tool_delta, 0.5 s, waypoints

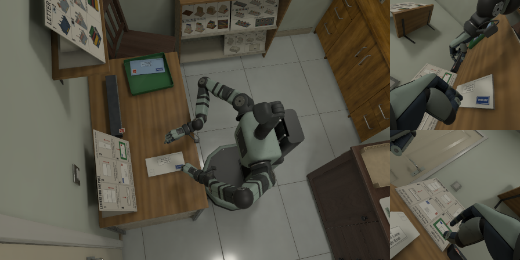R -45 1650 582, -67 66 -33, -60 -75 -29, 6, tips 13 26 104, 13 52 105, 5 36 62, -8 34 56. L 63 1665 434, -29 94 19, 77 35 -53, 0, tips 18 -37 67, 14 -40 105, 5 -37 62, -8 -33 56. Base. Camera 2589, 6 93 37, 100 -7 0

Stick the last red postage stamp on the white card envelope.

R398545602498454540507t500496500i499505500m500500500r500500500 L500500500t500499500i500500500m500501501r500500500 B500500500
